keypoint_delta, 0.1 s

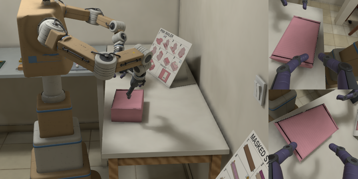R -5 798 1778, -14 80 58, 61 -39 69, 75, tips 0 -46 146, 0 45 147. L -97 797 1984, -3 70 -72, -98 -17 -13, 21, tips 0 19 146, 0 -18 147. Base. Camera 960, 0 41 91, 100 1 0

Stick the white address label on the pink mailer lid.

R500500501502498503497501497t500500500i500500500 L500500501495499500504501501t500500500i500500500 B520539565
